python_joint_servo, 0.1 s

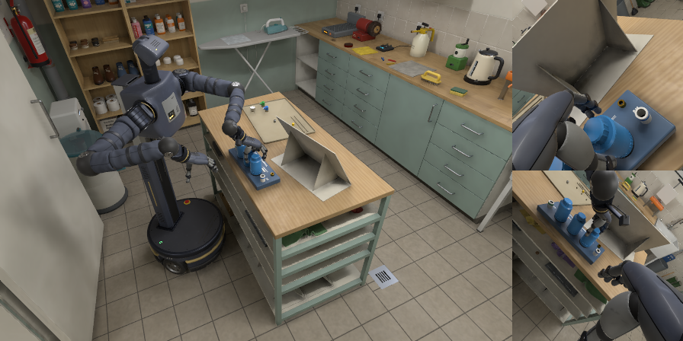R joints 126 89 -115 111 115 -69 -36, 432 -363 1093, 0 0 -100, 56 83 0, 96, tips 15 -12 123, 21 106 124, 4 106 125, -13 107 122, -28 104 102. L joints 86 0 -96 79 51 -96 111, 574 -59 970, 3 -1 -100, -86 -51 -2, 68, tips 15 -5 124, 24 -88 126, 6 -88 125, -10 -40 66, -21 -40 59. Torso joints 727. Base. Camera 994 -1260 1930, -26 73 -63, 96 29 -5
right.servo_j([2.195, 1.554, -2.007, 1.938, 2.011, -1.199, -0.623])
right.gripper.move(0.096)
right.move_thumb(0.015, -0.012, 0.123)
right.move_index(0.021, 0.106, 0.124)
right.move_middle(0.004, 0.106, 0.125)
right.move_ring(-0.013, 0.107, 0.122)
right.move_little(-0.028, 0.104, 0.102)
left.servo_j([1.492, -0.004, -1.672, 1.386, 0.886, -1.677, 1.940])
left.gripper.move(0.068)
left.move_thumb(0.015, -0.005, 0.124)
left.move_index(0.024, -0.088, 0.126)
left.move_middle(0.006, -0.088, 0.125)
left.move_ring(-0.010, -0.040, 0.066)
left.move_little(-0.021, -0.040, 0.059)
torso.move(0.727)
base.move(0.000, 0.000, 0.000)

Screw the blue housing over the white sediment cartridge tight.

right.servo_j([2.194, 1.554, -2.008, 1.937, 2.011, -1.199, -0.624])
left.servo_j([1.492, -0.005, -1.672, 1.385, 0.887, -1.678, 1.937])
left.gripper.move(0.065)
left.move_thumb(0.015, -0.008, 0.124)
left.move_index(0.024, -0.086, 0.126)
left.move_middle(0.006, -0.085, 0.125)
left.move_little(-0.021, -0.039, 0.059)
